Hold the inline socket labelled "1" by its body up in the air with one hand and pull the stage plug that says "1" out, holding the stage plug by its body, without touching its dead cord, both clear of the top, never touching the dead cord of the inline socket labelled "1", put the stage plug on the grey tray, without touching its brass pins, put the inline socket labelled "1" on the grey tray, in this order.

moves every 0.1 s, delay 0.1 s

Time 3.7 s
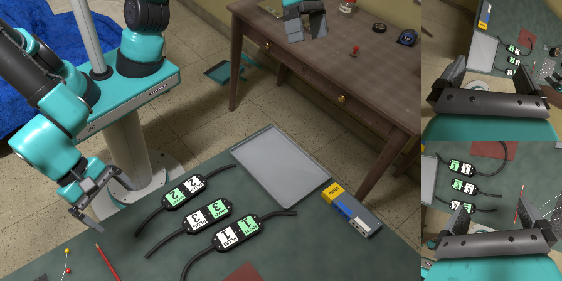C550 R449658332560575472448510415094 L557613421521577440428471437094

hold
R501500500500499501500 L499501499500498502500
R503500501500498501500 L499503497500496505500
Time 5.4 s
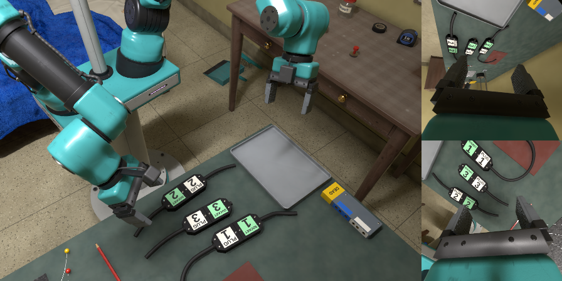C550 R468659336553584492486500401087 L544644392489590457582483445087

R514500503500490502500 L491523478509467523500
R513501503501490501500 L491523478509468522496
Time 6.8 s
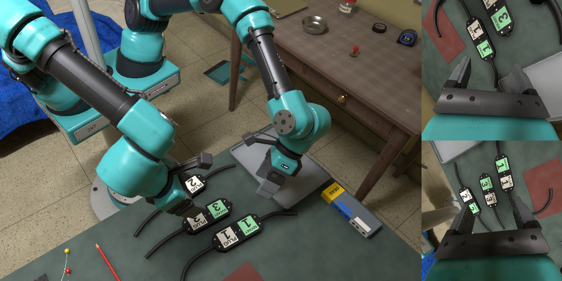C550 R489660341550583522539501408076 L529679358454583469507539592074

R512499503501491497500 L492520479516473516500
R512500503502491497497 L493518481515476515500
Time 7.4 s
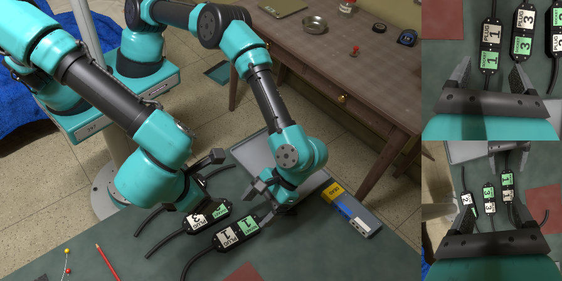C550 R496660343550580534555500417073 L525690346445577468453503588074

R503500501 L499502498501497502500
L499501499
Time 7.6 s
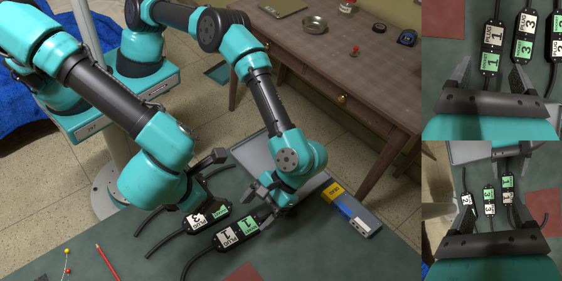C550 R497660343551579535557500418073 L525691345445577468450500587074

L500500500500500500500
hold
hold
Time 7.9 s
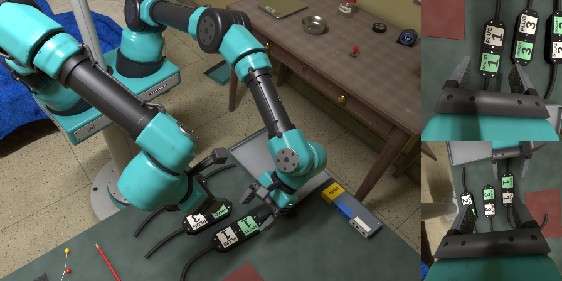C550 R498660343551579536557500418073 L525691345444577468450500586074

L497505498499500501500
L492513494498500504500
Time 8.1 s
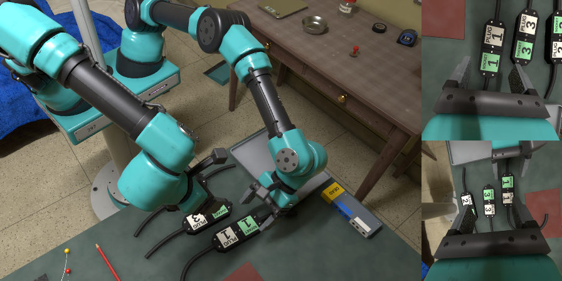C550 R498660343551579536557500418073 L525691345445577468450500586074

L488520493498501504500
L488523493498501503500
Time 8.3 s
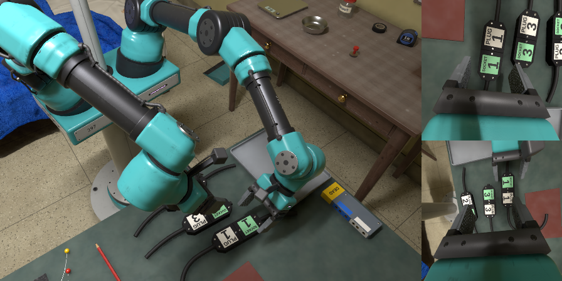C550 R497660343551579536557500418073 L523694344443575467450500586074

L491519494498500502500
L496514497
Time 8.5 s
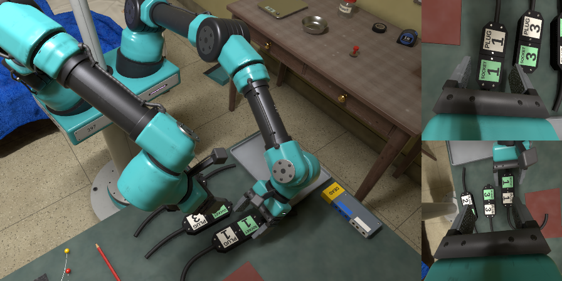C550 R497660343551579535557500418073 L520699343441573466451500587074

L498508499
hold
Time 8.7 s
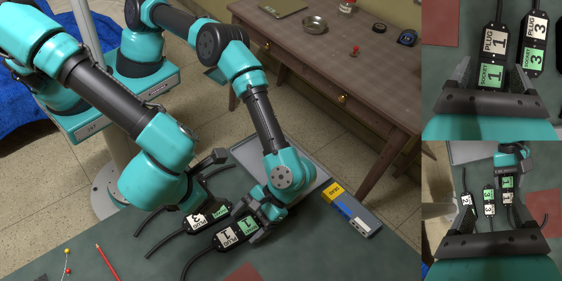C550 R497660343551579535557500418073 L519701342440572465450500587074

hold
L500500500500500500460
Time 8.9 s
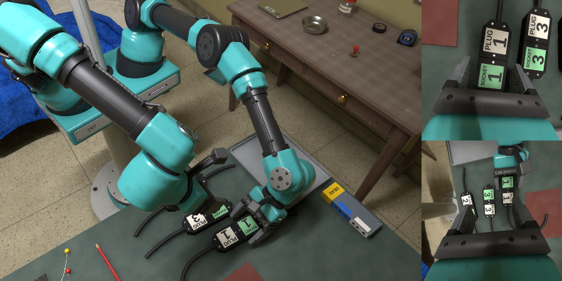C550 R497660343551579536557500418073 L519703342440572465450500587074

L500500500500500500460
L500500500500500500460
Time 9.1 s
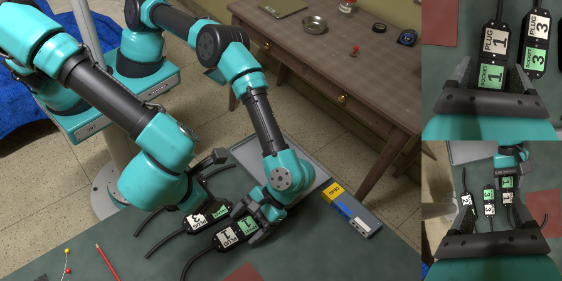C550 R497660343551579536557500418073 L519703342440572465450500587070

L500500500500500500460
L500500500500500500460
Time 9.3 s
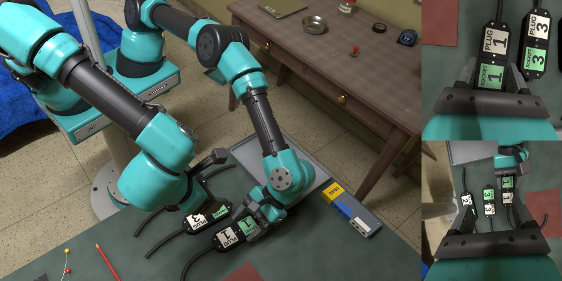C550 R497660343551579536557500418073 L519703342440572465450500587055

L500500500500500500490
L500500500500500500490
L500500500500500500490
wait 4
R504501503 L501490500
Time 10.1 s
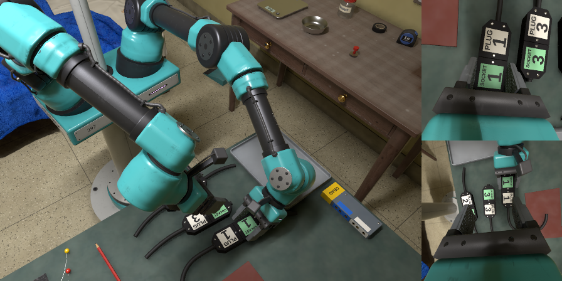C550 R497660343551579536557500418073 L519703342440572465450500587055

R508502505 L501479501
R511503508500500499500 L502467504
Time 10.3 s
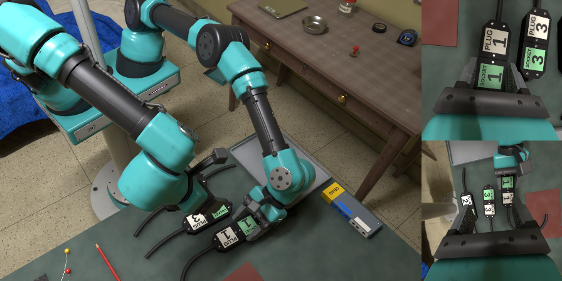C550 R498660343551579535557500418073 L519702342440572465450500587055

R514503510501500498500 L503459509500499501500
R518504513 L507459519500498501500
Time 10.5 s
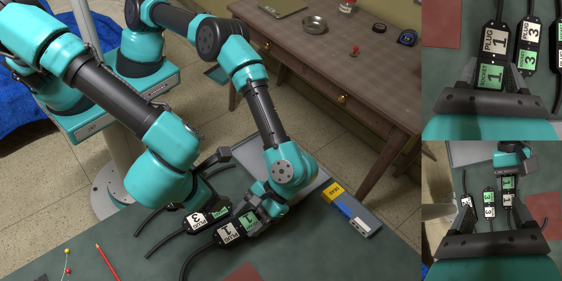C550 R500660344551579536557500418073 L519697342440572465450500587055

R519505513501500498500 L510465529500497500500
R517505513 L512471535500496500500
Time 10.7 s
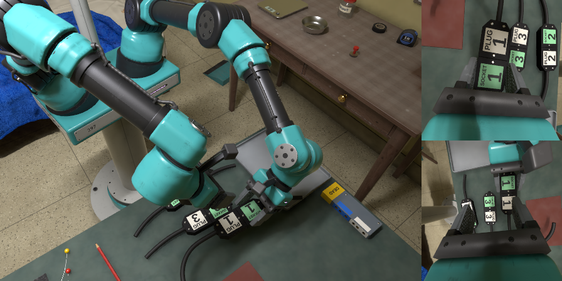C550 R504661348552577536557500418073 L520686346440572465449500586055

R515503510501501499500 L511476534500496501500
R512502508501501499500 L510483528500497501500
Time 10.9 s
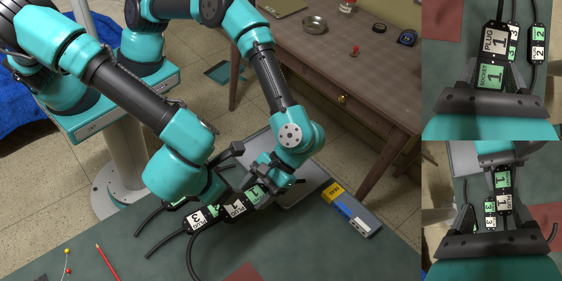C550 R508663351553577537557500418073 L523679354442572463446500584055

R508502506501500499500 L507488520500498500500
R504501503 L503493510500499500500
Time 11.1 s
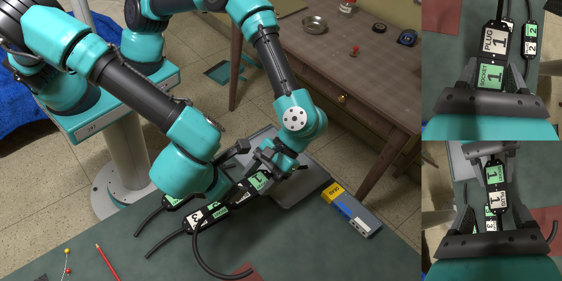C550 R511663352554576537557500418073 L525675360443572461444500583055

hold
hold
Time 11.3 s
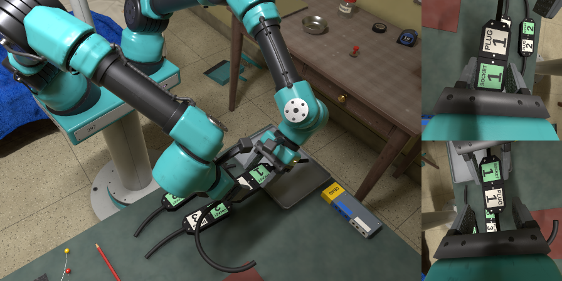C550 R512663353554576537557500418073 L526674363443572461443500582055

hold
R505506502501500499500
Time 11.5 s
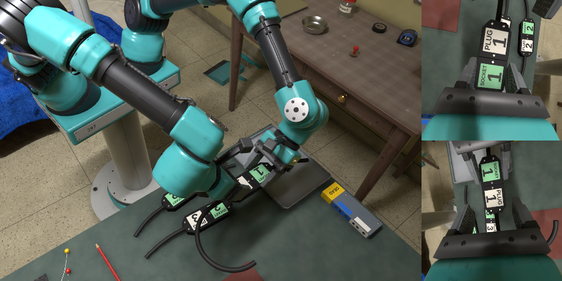C550 R512663353554576537557500418073 L526674363443572461443500582055

R511512505501500498500
R515516507501501497500
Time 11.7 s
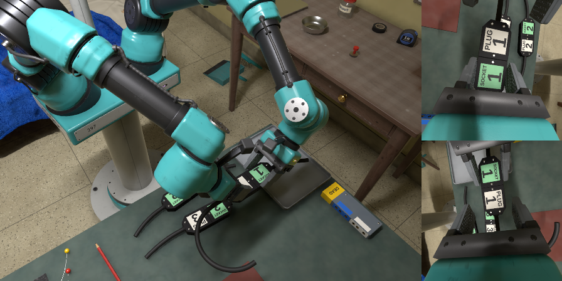C550 R513665354555575538557500418073 L526674363443572461443500582055

R517518508502501497500
R514518507
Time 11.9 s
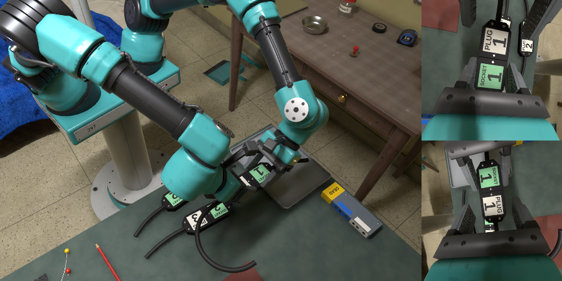C550 R517669355557573538556500417073 L526674363443572461443500582055

R509516506501500499500
R505512503
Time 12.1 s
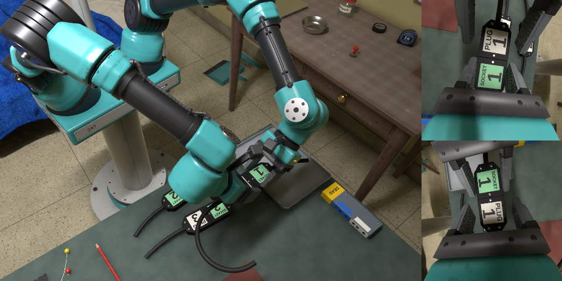C550 R520673357557572539556500417073 L526674363443572461443500582055

R502510501
hold
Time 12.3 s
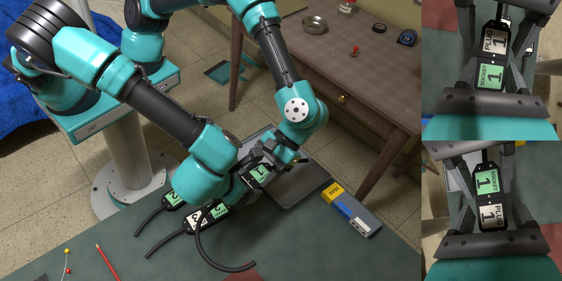C550 R521675358557572539556500417073 L526674363443572461443500582055

hold
R500500500500500500460
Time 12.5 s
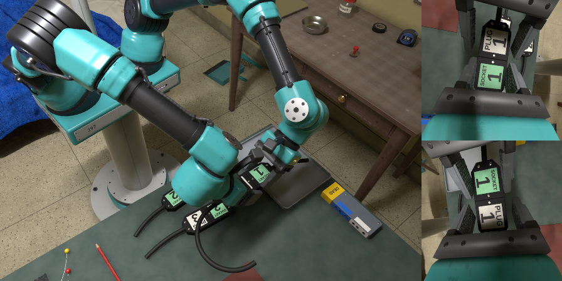C550 R521676358557572539556500417073 L526674363443572461443500582055

R500500500500500500460
R500500500500500500460
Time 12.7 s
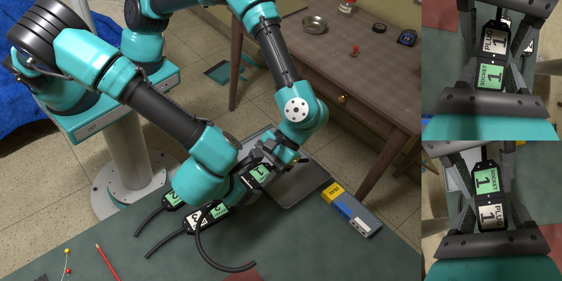C550 R521676358557572539556500417066 L526674363443572461443500582055

R500500500500500500460
R500499499500500500460
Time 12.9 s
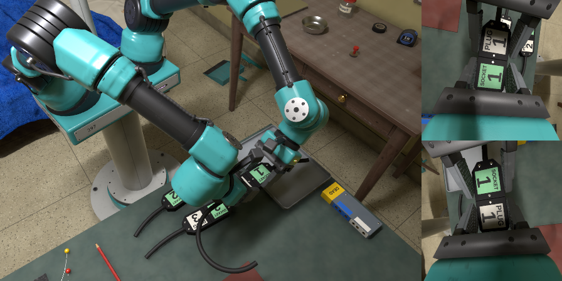C550 R520676358557572539556500417055 L526674363443572460443500582055

R500499499500500500490
R500500499499500500490
R501500499499500500490
hold
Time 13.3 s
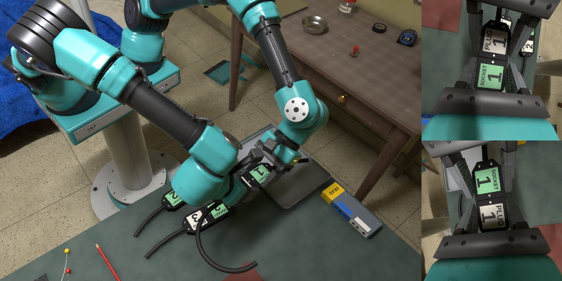C550 R520676358557572539557500418054 L526674363443572460442500582055

hold
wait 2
R493500495 L501500502
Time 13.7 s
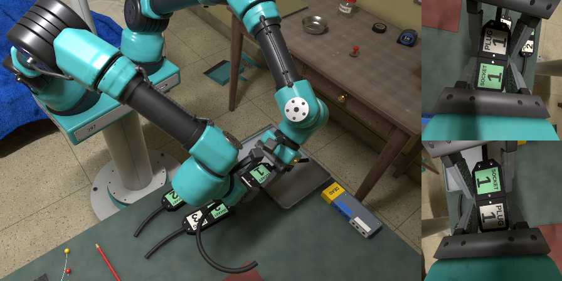C550 R521676358557572539557500418054 L526674363443572460442500582055

R486500490 L503500503
R481499486 L507500505
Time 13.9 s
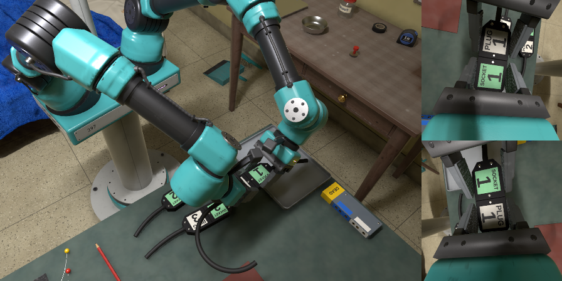C550 R519676357557572539556500417054 L525674362443572460443500582055

R477499482 L513499508500500500500
R474498480 L517498510
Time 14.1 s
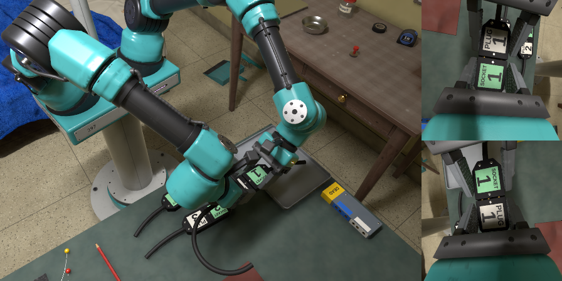C550 R518676357557572540557500418054 L524674362442571460443500582055

R479498485 L510498507
R491499493500500500500 L502500502
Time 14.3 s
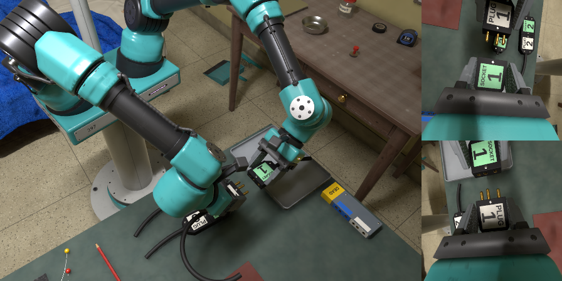C550 R511676351557572539556500417054 L529674365443571460443500582055

R497500498
hold
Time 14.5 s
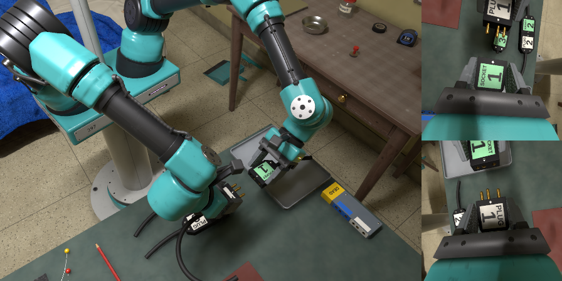C550 R510676350558572539556500417054 L529674365443572460443500582055

hold
R505501508 L506501505
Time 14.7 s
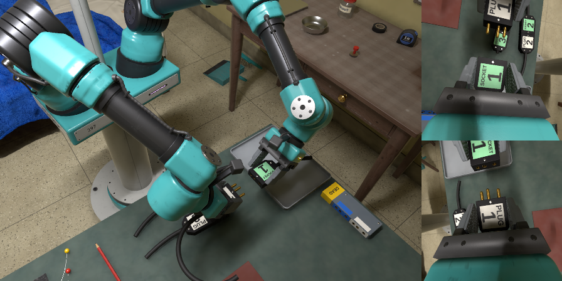C550 R510676350558572539556500417054 L529674365443572460443500582055

R511503518 L514502512
R518505528499500501500 L523504518500500499500
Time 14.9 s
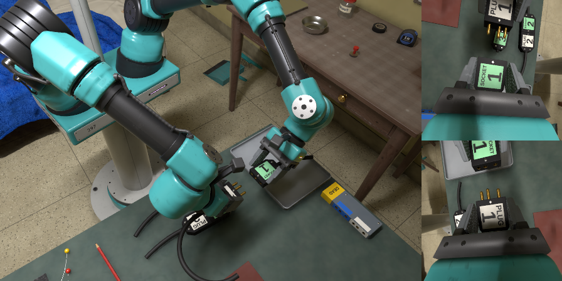C550 R510676351558572539556500417054 L530674365443572460443500582055

R521506534 L528506522501501499500
R524507540499501501500 L531507526
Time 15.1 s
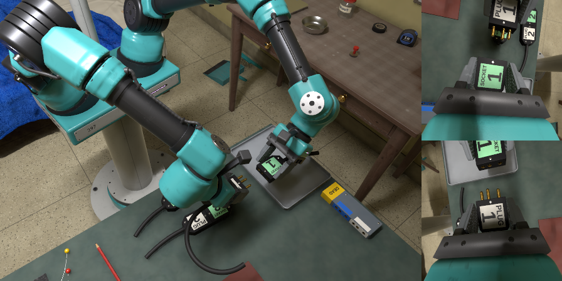C550 R516678359557572539556500417054 L536675371443572460443500582055

R525507541499501501500 L533507527501500499500
R525506541 L534506527
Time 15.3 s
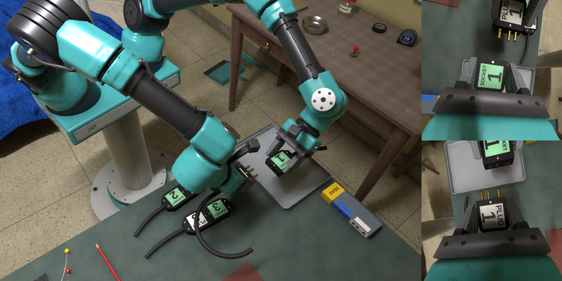C550 R521679368557573538556500417054 L543677377443572461444500583055

R526507542499500501500 L535507528501501499500
R526507542 L535507528
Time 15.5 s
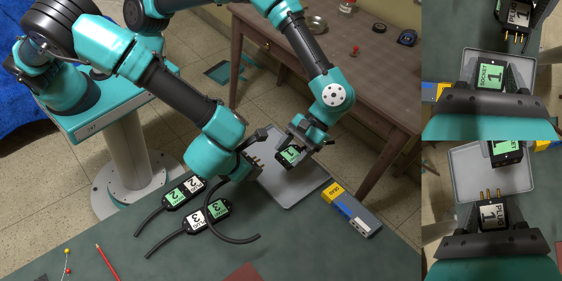C550 R525680375556573538556500417054 L549678381444573461443500582055

R524507540499500501500 L533507527501500499500
R525508540 L534507527
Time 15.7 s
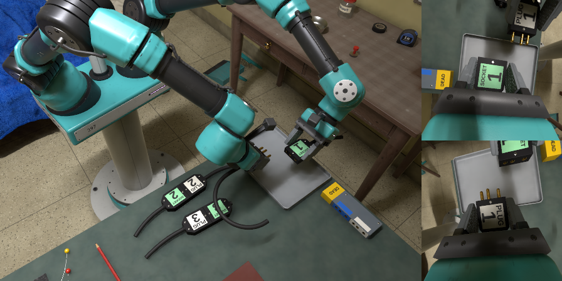C550 R532683387556574537556500417054 L559680388444574462444500583055

R525509540499501501500 L534507527500501499500
R522517536 L532507526500501499500
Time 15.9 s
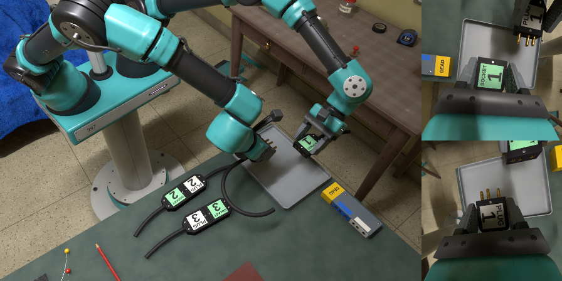C550 R538685396555575537556500417054 L566681394444574463444500583055

R518523529 L529506524501500499500
R512524519 L523505518501500499500
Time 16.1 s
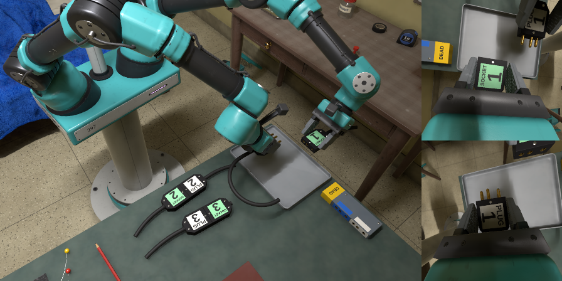C550 R542689403555575536555500416054 L573683400444574463445500583055

R506519511 L515503512
R502511504500500501500 L508501506
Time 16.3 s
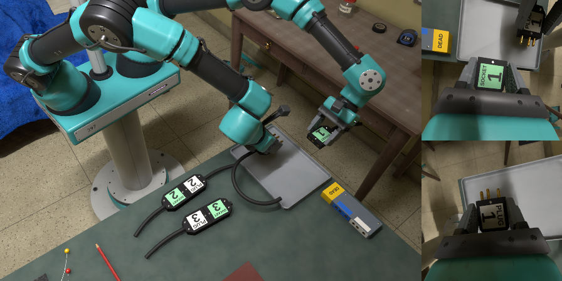C550 R544694407555575536555500416054 L577684404445575463445500583055

hold
hold
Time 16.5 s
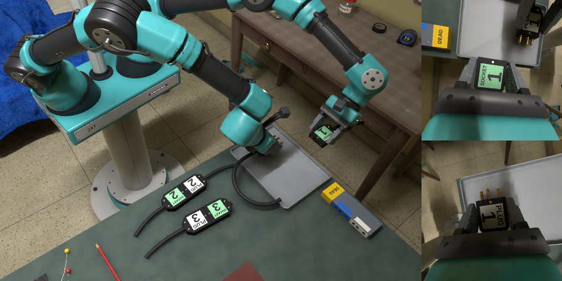C550 R545696407555576536555500416054 L579684405445575463445500583055

R500500500
hold
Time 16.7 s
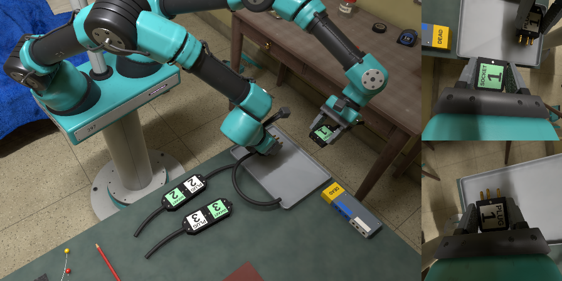C550 R545696407555576536555500416054 L579684405445575464445500583055

hold
R500506500
R500513500
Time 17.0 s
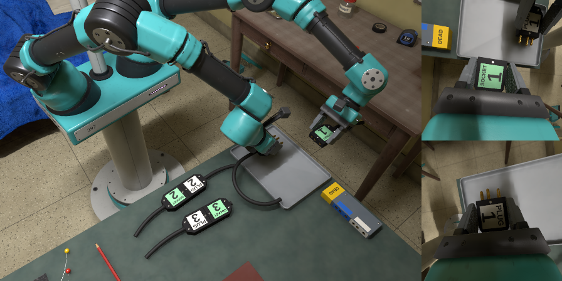C550 R545696407555576536555500416054 L579684405445575463445500583055

R500516500
R500513500
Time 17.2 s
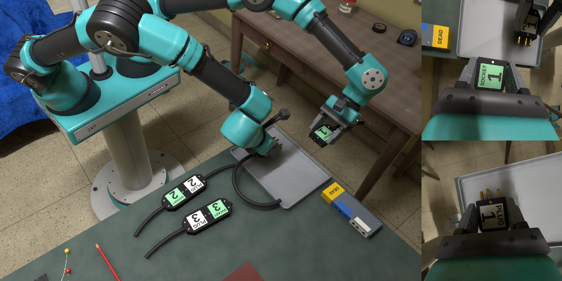C550 R545699407554576536555500416054 L579684405445575463445500583055

R500510500 L500500500
R500507500500500500516
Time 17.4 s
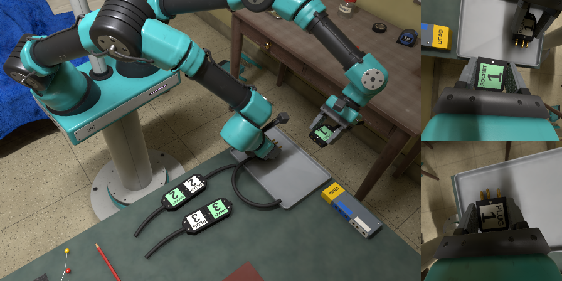C550 R545702407554576536555500416054 L579684405445575463445500583055

hold
R500501499
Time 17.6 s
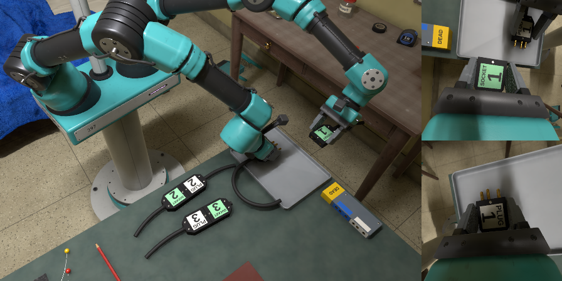C550 R545703408554576536555500416061 L579684405445575463445500583055

hold
hold
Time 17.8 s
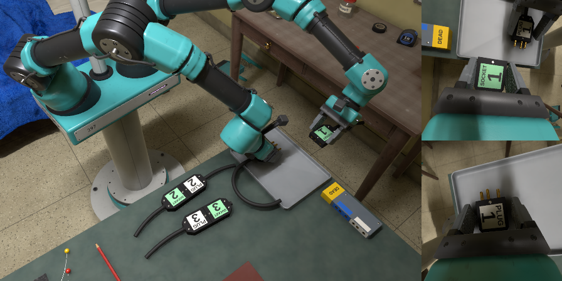C550 R545703407554576536555500416070 L579684405445575463445500583055

hold
R497489499 L493500493
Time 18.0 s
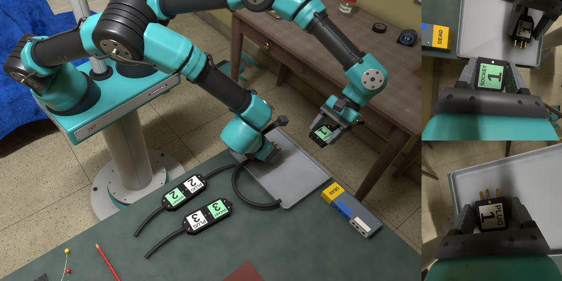C550 R545704407554576536555500416070 L579684405445575463445500583055

R493478497500500500505 L484500485
R485469493499502501500 L474499476
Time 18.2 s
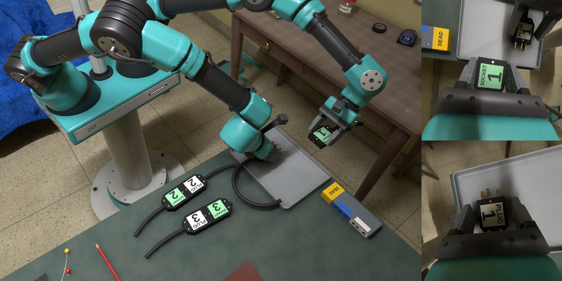C550 R544700407555576536555500416070 L577684403445575463445500583055

R476465491498504502509 L468500470
R467464488498506503500 L464500466
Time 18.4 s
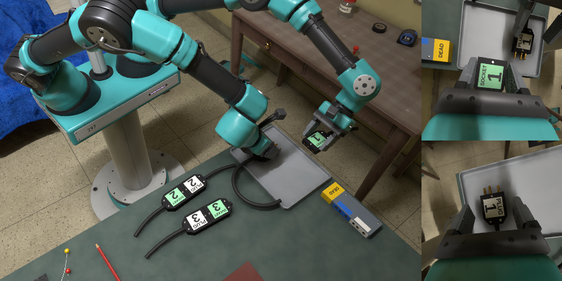C550 R540693405555576534553500415080 L570684397445575463445500583055

R462470487498507504507 L465502467
R461472487498508504500 L468510469
